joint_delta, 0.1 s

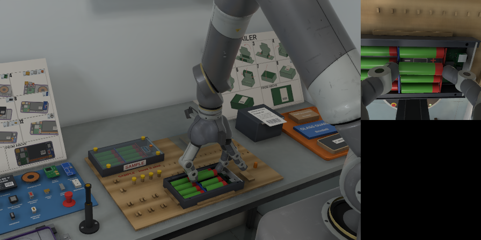R joints -33 36 -34 120 19 38 58, 518 13 56, 0 -7 -100, 2 -100 7, 59, tips 0 -42 175, 30 99 175, 0 41 178, -30 103 173. Torso joints 756. Camera -261 594 720, 75 -47 -47, -49 -87 7

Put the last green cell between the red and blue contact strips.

R565492541500542508430485t500511498i500500500m500481496r500505496
